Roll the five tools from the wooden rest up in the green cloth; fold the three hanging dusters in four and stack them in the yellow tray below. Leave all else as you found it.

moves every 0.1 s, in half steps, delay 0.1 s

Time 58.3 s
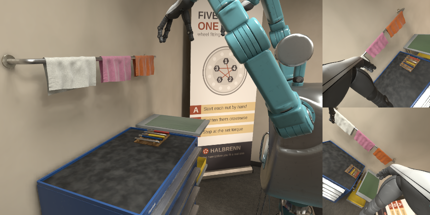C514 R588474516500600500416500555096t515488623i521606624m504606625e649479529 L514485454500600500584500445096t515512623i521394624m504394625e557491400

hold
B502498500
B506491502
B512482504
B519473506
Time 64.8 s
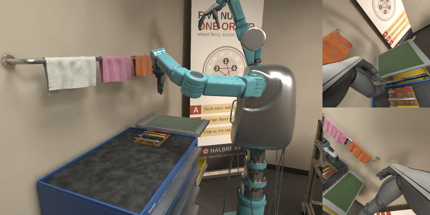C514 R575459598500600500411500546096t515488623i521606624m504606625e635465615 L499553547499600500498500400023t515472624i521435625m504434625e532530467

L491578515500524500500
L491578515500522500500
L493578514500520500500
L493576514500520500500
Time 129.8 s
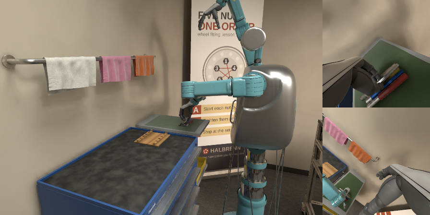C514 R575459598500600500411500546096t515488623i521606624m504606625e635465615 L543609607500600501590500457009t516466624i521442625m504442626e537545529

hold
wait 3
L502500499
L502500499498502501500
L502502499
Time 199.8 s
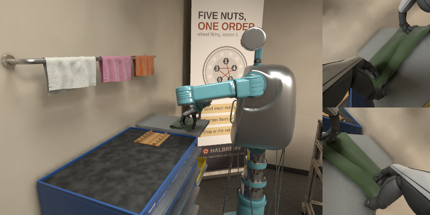C514 R561613628499600500406499533056t515511625i521583626m504582625e641564668 L545613578500600501587500451041t515481624i521425625m504426625e529548504

R518502492t500509500i500492500m500491500 L513500494t500494500i500505500m500504500
R520502491t500512500i500488500m500488500 L515500493m500504500
R522500490t500511500i500488500m500488500 L515500495t500495500i500504500m500504500
R522500490t500505500m500495500 L515500493t500496500i500504500m500504500
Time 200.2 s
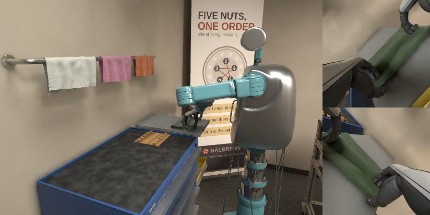C514 R565613626499600500406499533035t515522625i521572626m504571626e643565668 L548613576500600501587500451031t516476624i521430625m504430625e529549504

R520500491t500505500i500494500m500495500 L516500493i500502500m500501500e501496506
R520500491t500506498i500496499m500497499 L516500493t500490498i500507499m500503500
R522502490t501516495i500490497m500494498 L516500493t500499500i500501500m500501500
R522502490t501520494i499487496m500493498e506496504 L516502493t500493498i500505499m500503499
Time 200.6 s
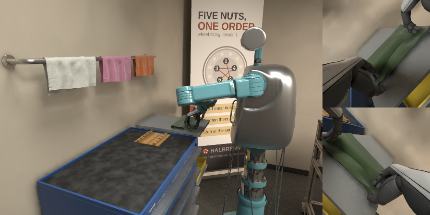C514 R570613623499600500406499533020t516530623i521565625m504566625e645565668 L551613575500600501587501451020t516469623i521435625m504433625e530549505

R520500491t499497501i500501501m500501501 L516500493t499504501i500498501m500501501
R520500491t499490503i500507502 L515500493m500500501
R522500490i501508502 L515500493
R518500492 L513500494
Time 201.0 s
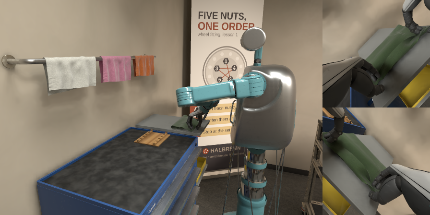C514 R574613621499600500406499533022t515529624i521566625m504566625e647565669 L554613573500600501587500451023t515472624i521434626m504433626e530550506

Lt500501500
L502500499
hold
R500500500 L500500500
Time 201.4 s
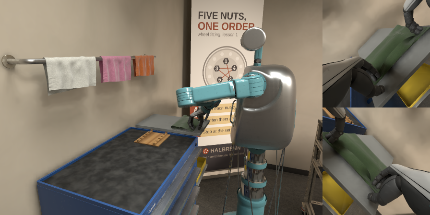C514 R575613621499600500406499533024t515527624i521566625m504567626e647565669 L555613573500600501587500451024t515473624i521434626m504433626e530550506

hold
hold
hold
R502500499500498500500 L502500499
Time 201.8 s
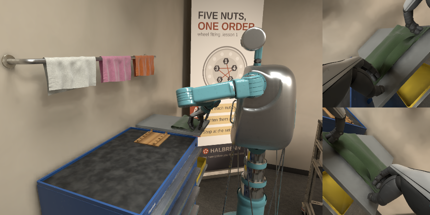C514 R575613621499600500406499533024t515527624i521566625m504567626e647565669 L555613573500600501587500451024t515473624i521434626m504433626e530550506

R505500498499496498500 L504500498
R510500498498492496500 L509500496
R512500497500490496500 L513500494499500498500
R514500496500488496500 L515500493
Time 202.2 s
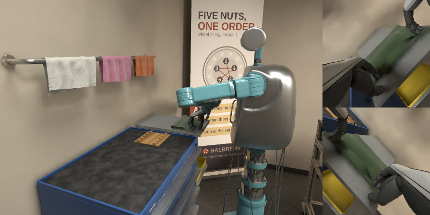C514 R577613620501600500404501528024t515527624i522566625m504567626e648564670 L557613572500600500587500451024t515473624i521434626m504433626e530551506

R515500495498488496500 L513500494499500498500
R517500494498486496500 L515502493
R516500493499486494500 L515502493497500499500
R515500495499488494500 L515500493
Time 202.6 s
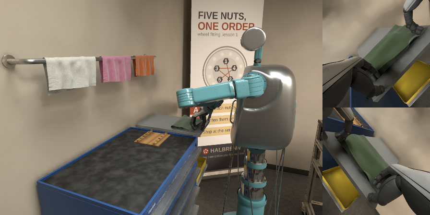C514 R581613619504600500402504519024t515527624i522566625m504567626e651562671 L560613571501600500587499451024t515473624i521434626m504433626e530552507

R515500495499488494500 L515500493499500498500
R517502494498486495500 L515500493499500498500
R517500494498486495500 L515500493499500498500
R514498496500488496500 L513498494
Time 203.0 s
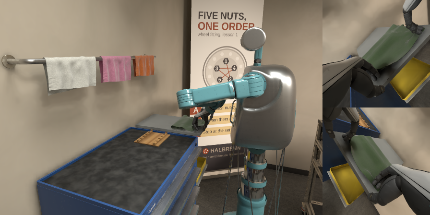C514 R584613618509600499401509509024t515527624i522566625m504567626e654560671 L563613569502600499587497451024t515473624i521434626m504433626e531553508

R510494498500490496500 L510494493499500498500
R505488498499492494500 L508488494
R502482499500492496500 L505484496e498486505
R496480502 L501482497
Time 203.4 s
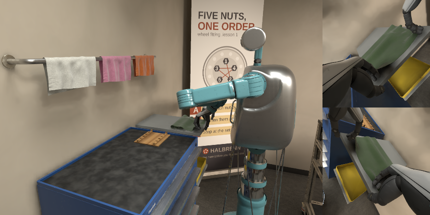C514 R586611617512599500401512502024t515527624i522566625m504567626e653558672 L565611568503600499587497451024t515473624i521434626m504433626e531552508

R494480505499500498500 L497480499
R490480507500502500500 L493478499
R485480507501504502500 L489480500501500502500
R484480507500504504500 L487480501
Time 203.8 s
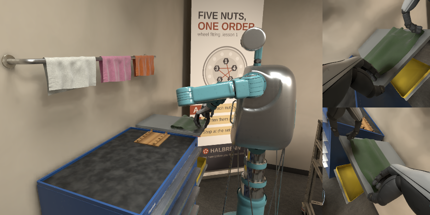C514 R584606619512599500401512503024t515527624i522566625m504567626e652556673 L563607568503600499587497451024t515473624i521434626m504433626e530549507

R484482507500504504500 L488480503501500502500
R485482507500506504500 L488480503
R485480507500506504500 L487480501501500502500
R484480507500506504500 L487480501501500502500
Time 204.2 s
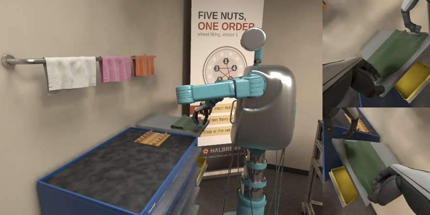C514 R580602620509600499401509507024t515527624i522566625m504567626e651555673 L561602568502600500587499451024t515473624i521434626m504433626e529546506

R484480507 L487480501
R485482507502504504500 L487482501501500502500
R485484507502504504500 L488484503
R489488505499504503500 L492488501
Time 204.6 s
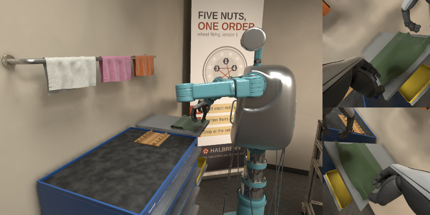C514 R577598622506600500401506510024t515527624i522566625m504567626e649554673 L558598569500600500587500451024t515473624i521434626m504433626e529544504

R494492505 L494492501
R499496503501502502500
L500498500
hold
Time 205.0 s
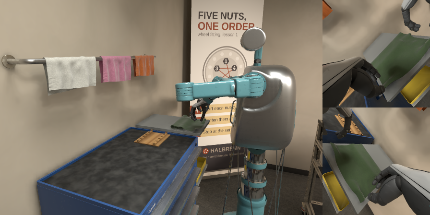C514 R576597622505600499401505512024t515527624i522566625m504567626e649554673 L557597569500600500587500451024t515473624i521434626m504433626e528543504

hold
hold
Rt515505500i500512502m500505501
Rt539523492i502536498m500528504
Rt550542477i504558487m500560496
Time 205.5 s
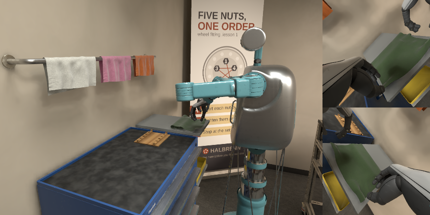C514 R576597622505600500401505512029t530532624i522579627m504574628e649554673 L557597569500600500587500451024t515473624i521434626m504433626e528543504

Rt537556462i504559475m500573480
Rt505559455i503540476m500553478
Rt489541467i502521483
Rt488520484i501509491m500510491
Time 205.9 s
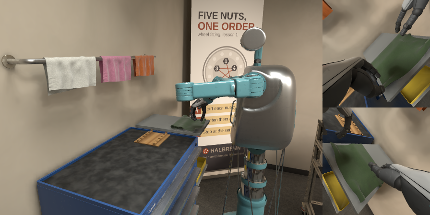C514 R576597622505600500401505512029t564598577i526638602m504646609e649554673 L557597569500600500587500451024t515473624i521434626m504433626e528543504

Rt492506497i500505495m500507493
Rt497501501 Lt500502500i500498500m500498500
R497502497t497501501i500501499m500504496e496494502 L497500499t500508500i500492500m500492500
R496504495501502502500 L494498496t500509500i500491500m500492500
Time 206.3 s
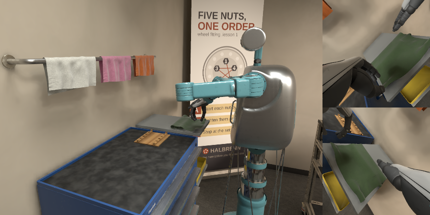C514 R576598622505600499401505512030t556604575i526643597m504653603e649554673 L557597569500600500587500451029t515475624i521431626m504431626e528543504

R491508491502504505500 L488496492500502500500
R491514484501506508500t501500500 L483496488
R486516480503506512500 L480494485501504502500e497486469
R483520477504508514500 L474492481501504502500e497484460
